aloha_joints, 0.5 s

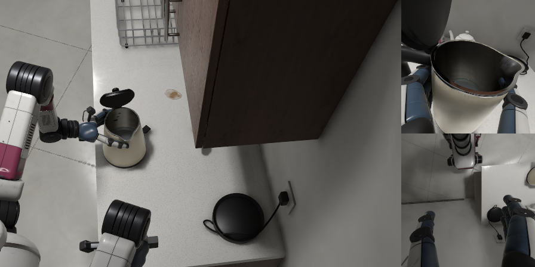R joints 148 5 74 74 147 100 155, 388 30 1417, 0 0 -100, 0 100 0, 126, tips 0 -75 145, 23 74 147, 0 74 147, -23 74 147. L joints 151 52 -59 119 -66 73 103, 374 610 1056, 94 11 -32, 16 -98 13, 125, tips 0 72 146, 23 -65 146, 0 -70 147, -23 -74 147. Torso joints 301. Camera 402 -292 2463, 15 52 -84, 99 -14 9
[2.627, 0.902, -1.027, 2.073, -1.151, 1.280, 1.804, 0.99, 0.000, 0.072, 0.146, 0.023, -0.065, 0.146, 0.000, -0.070, 0.147, -0.023, -0.074, 0.147, 2.579, 0.090, 1.296, 1.283, 2.566, 1.740, 2.705, 1.00, 0.000, -0.075, 0.145, 0.023, 0.074, 0.147, 0.000, 0.074, 0.147, -0.023, 0.074, 0.147, 0.301]

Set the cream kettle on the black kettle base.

[2.641, 0.869, -1.048, 2.095, -1.152, 1.289, 1.813, 0.86, 0.000, 0.044, 0.152, 0.023, -0.045, 0.149, 0.000, -0.053, 0.151, -0.023, -0.057, 0.152, 2.582, 0.098, 1.297, 1.293, 2.566, 1.737, 2.707, 1.00, 0.000, -0.075, 0.145, 0.023, 0.074, 0.147, 0.000, 0.074, 0.147, -0.023, 0.074, 0.147, 0.301]
